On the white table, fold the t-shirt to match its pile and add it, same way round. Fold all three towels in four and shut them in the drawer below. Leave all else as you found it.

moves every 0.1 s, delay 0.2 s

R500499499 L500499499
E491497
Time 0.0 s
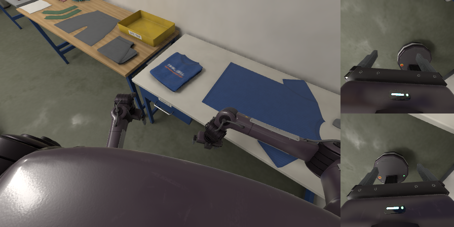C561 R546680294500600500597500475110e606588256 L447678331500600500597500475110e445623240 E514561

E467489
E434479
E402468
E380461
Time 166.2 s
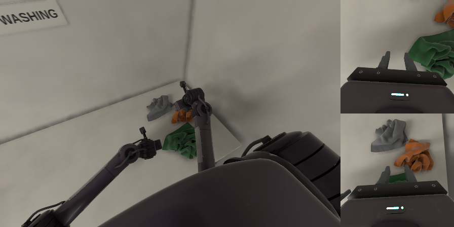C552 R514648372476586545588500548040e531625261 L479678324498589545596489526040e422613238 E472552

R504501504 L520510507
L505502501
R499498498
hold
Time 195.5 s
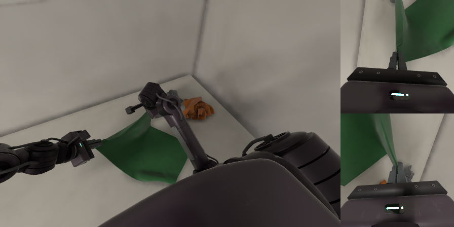C552 R473629349481591537444459571003e535624271 L424629307518580557551542425004e375570202 E472552

R501480499e499481502 L501480499e500481501
R501475499e496479502 L501475499e500479502
R501475500e496479502 L502475499e500480502
R502478500e498480502 L501478500e500481502
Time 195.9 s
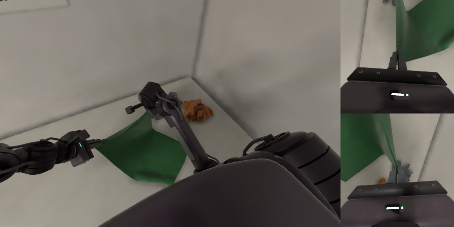C552 R473628349481591537444458571003e534625271 L424628307518580557551542425004e374570202 E472552

R502480500e499480502 L501479500e500481502
R501480499e499480502 L501479500e500481501
R501481499e500480501 L502480499e500482501
R502480499e500480501 L502481499e500482501
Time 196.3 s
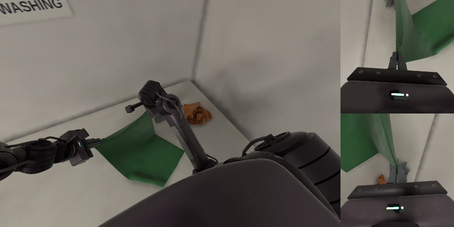C552 R473627349481591537444459571003e534624271 L424627307518580557551542425004e374568202 E472552

R502480500e500480502 L501480499e500481501
R501480500e500480502 L501479500e500481501
R501480500e499480502 L501479500e500481502
R502479499e499480502 L502479499e500481502
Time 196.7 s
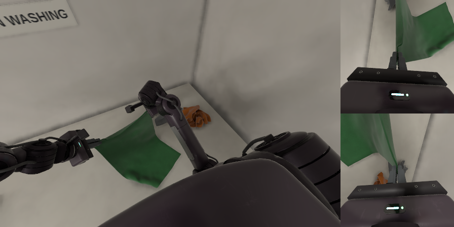C552 R473628349481591537444459571003e534625271 L424627307518580557551542425004e374570202 E472552

R502481499e500480501 L502481499e500482501
R501481499e500479501 L501480499e500481501
R501482500e501479502 L501482500e500481501
R502487500e503482501 L501487500e501484501
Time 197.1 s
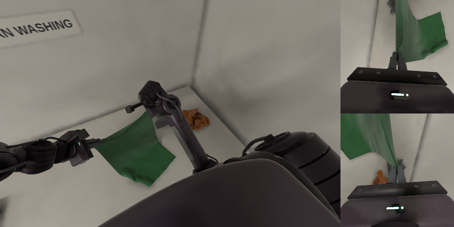C552 R473628349481591537444459571003e534624271 L424628306518580557551542425004e374569202 E472552

R502494499 L502494499
hold
hold
hold
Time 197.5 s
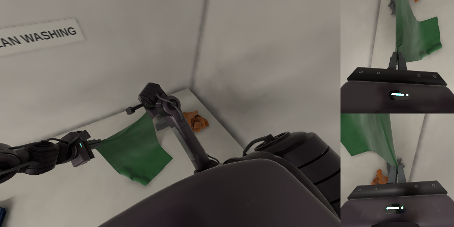C552 R473630348481591537443459571003e535624270 L424629306518580557551542425004e374569202 E472552

L501498500
hold
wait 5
R502489500505502504500 L497489504506501504500
R502479500510504508500 L493479509510502508500
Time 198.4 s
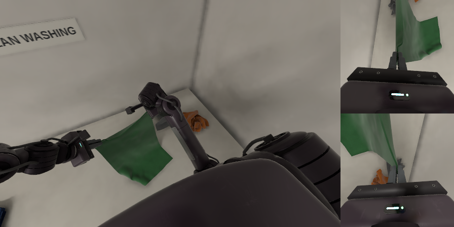C552 R473629348481591537444459571003e535624270 L424629307518580557551542425004e375569202 E472552

R502475499511505510500 L492474510512503509500
R502475499511504511500 L492474510512503509500
R501475500511504510500 L492475510512503509500
R501476501511505510500 L492475511512502509500
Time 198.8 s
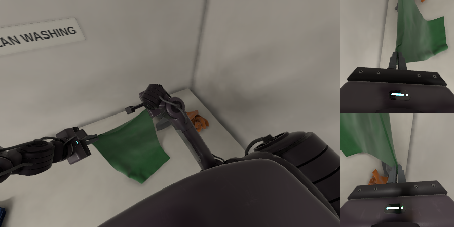C552 R473621349473582551453443568003e545625272 L421621311512573567543557430004e374567198 E472552

R501475501511505510500 L492475512512502509500
R502475500511504509500 L492475511512502509500
R502474499511502508500 L495474507512502507500
R502474499510500507500 L499473503511501506500
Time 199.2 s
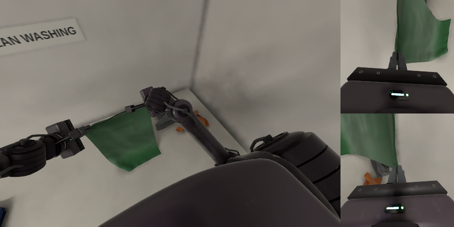C552 R473610349466567566468426559003e562620283 L417610316506561579532574440004e374565194 E472552

R501473499510500506500 L500472502511500506500
R501472499510500505500 L499472502511500506500
R501473499510500505500 L499473502510500505500
R501476499509500505500 L499475502509500505500
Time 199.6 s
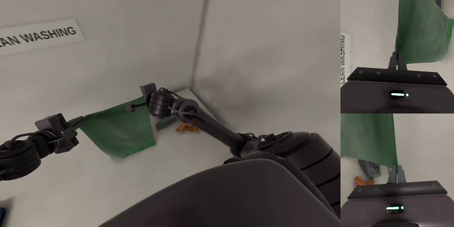C552 R473597349461551577477414545003e574609296 L415597318502546589523586455004e374563190 E472552

R502485500506500503500 L500484501506500503500
hold
hold
hold
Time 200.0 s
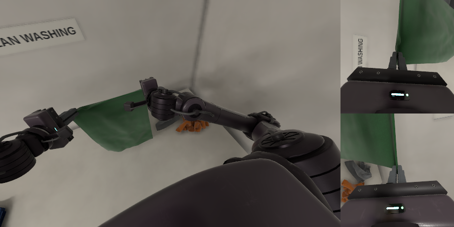C552 R473590349459542581481409537003e580597305 L415590319500538592519591462004e374562188 E472552

hold
hold
L500499499
hold
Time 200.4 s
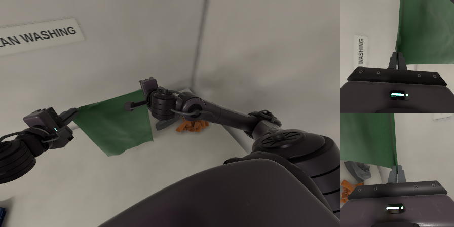C552 R473590349459542581481409537003e580597305 L415590319500538592519591462004e375562188 E472552

hold
hold
hold
hold
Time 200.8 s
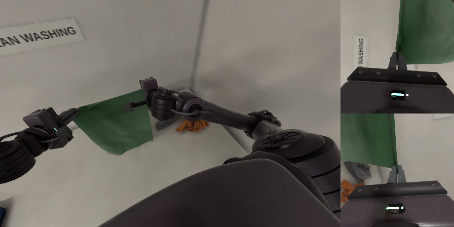C552 R473590349459542581481409537003e580597305 L414590319500538592519591462004e375562188 E472552

hold
hold
hold
hold
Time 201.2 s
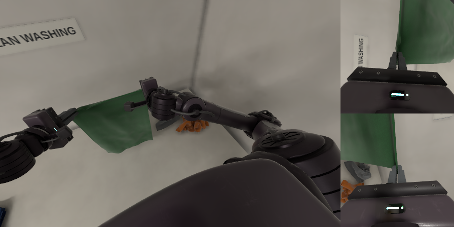C552 R473590349459542581481409537003e580597305 L414590319500538592519591462004e375562188 E472552

hold
hold
hold
hold
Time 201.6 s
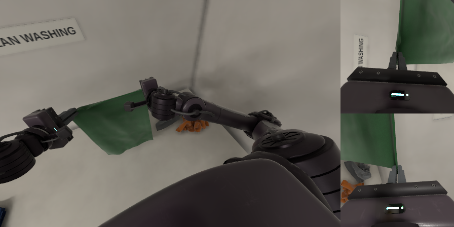C552 R473590349459542581481409537003e580597305 L414590319500538592519591462004e375562188 E472552

hold
hold
hold
hold
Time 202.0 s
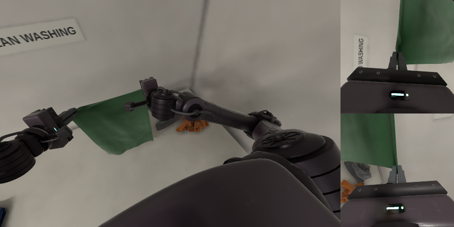C552 R473590349459542581481409537003e580597305 L414590319500538592519591462004e375562188 E472552

hold
B495503500
B486507500
B475511500
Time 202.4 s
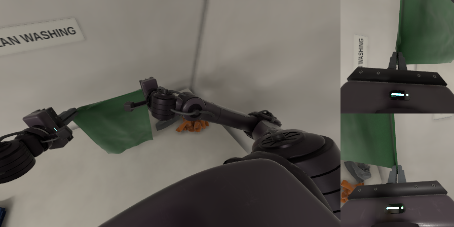C552 R473590349459542581481409537003e580597304 L414590319500539592519591462004e375562187 E472552

B465515500
B456519499
R501497494 B450522499
B445525499
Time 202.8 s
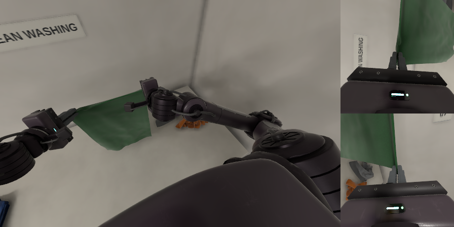C552 R473590347458542581481409537003e581597300 L415590317500539592519590462004e375561182 E472552

B442526499
B441526499
B441526500
B444525499
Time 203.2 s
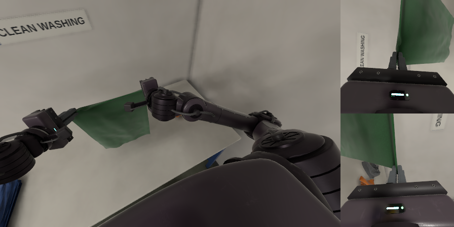C552 R473590348459542581481409537003e581598301 L415590319500538592519591462004e375562184 E472552

B449523499
B454520499
B461517500
B471513500
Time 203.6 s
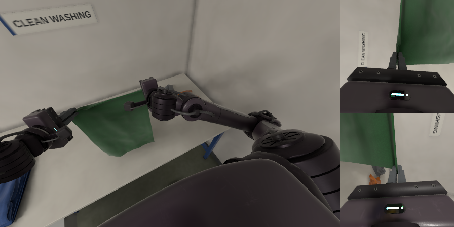C552 R472590349459542581481409537003e580598304 L414590319500538592519591462004e375562187 E472552

B480509500
B491504500
hold
hold
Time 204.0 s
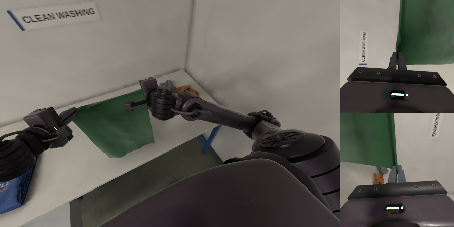C552 R472590350459542581481409537003e580598307 L414590320500538592519591462004e374562190 E472552

hold
L501498497501499501500
hold
hold
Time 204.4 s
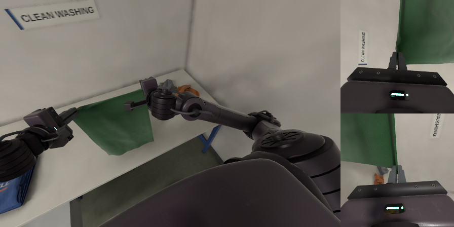C552 R473591349459542581481409538003e580598304 L414590319500539592519590462004e375562187 E472552

hold
hold
hold
hold
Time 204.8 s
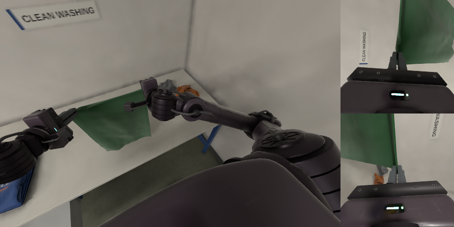C552 R473590349459542581481409537003e580598305 L414590319499538592519591463004e374562188 E472552

hold
hold
hold
hold
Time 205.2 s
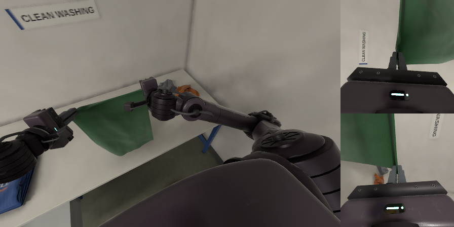C552 R473590349459542581481409537003e580598305 L414590319499538592519591463004e375562188 E472552

E510500
E535500
E566500
E589500
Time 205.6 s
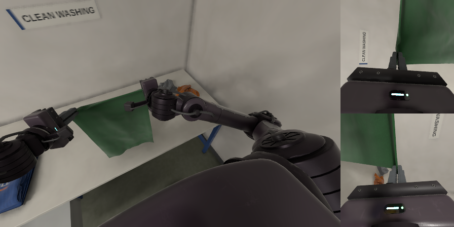C552 R475590349460542582482409538003e582598303 L416590321502538592518591462004e374562191 E473552

L501499498 E593500
E575500
hold
hold
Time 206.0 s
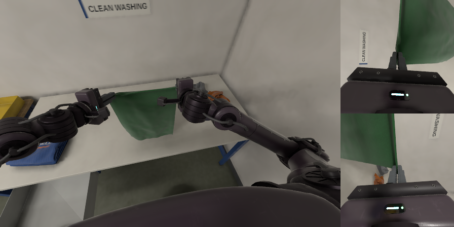C552 R520590349492542590496409542003e604598269 L455590344534538586504591458004e369562237 E494552

hold
hold
hold
hold
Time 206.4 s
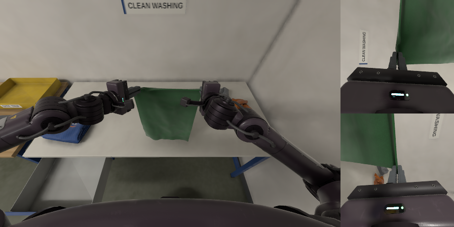C552 R533590347501542591500409542003e607598257 L468590348543538582499591458004e371562251 E500552

hold
hold
hold
hold
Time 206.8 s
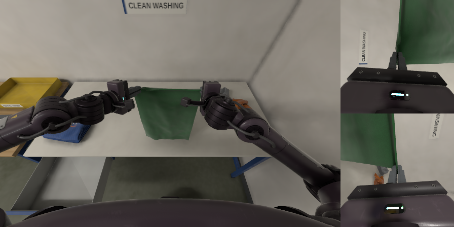C552 R533590347501542591501409542003e608598257 L468590348543538582499591458004e371562251 E500552

hold
hold
hold
hold
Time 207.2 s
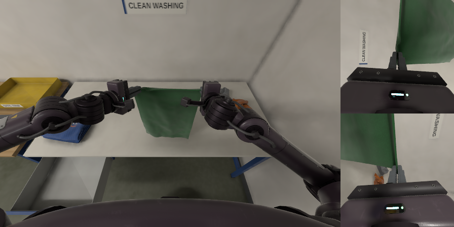C552 R533590347501542591501409542003e607598257 L468590348543538582499591458004e371562251 E500552

hold
hold
hold
hold
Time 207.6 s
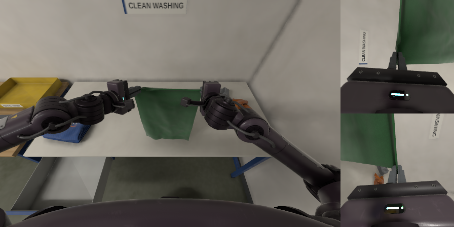C552 R533590347501542591501409542003e608598257 L468590348543538582499591458004e371562251 E500552

hold
hold
hold
hold
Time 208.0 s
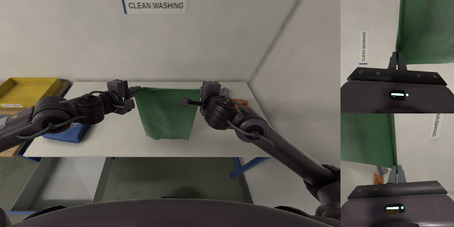C552 R533590347501542591501409542003e607598257 L468590348543538582499591458004e371562251 E500552

hold
hold
hold
hold
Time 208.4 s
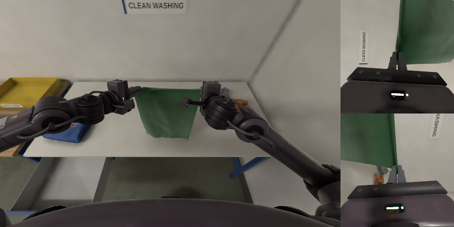C552 R533590347501542591501409542003e607598257 L468590348543538582499591458004e371562251 E500552

hold
hold
hold
hold
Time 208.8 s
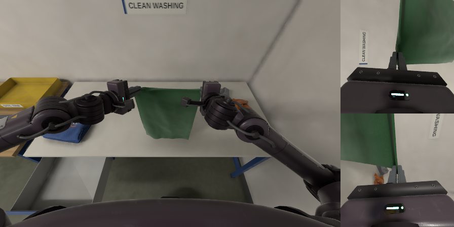C552 R533590347501542591501409542003e607598257 L468590348543538582499591458004e371562251 E500552

hold
hold
R501506505 L500506505500500500500
R501513513499500500500 L500513512499500500500
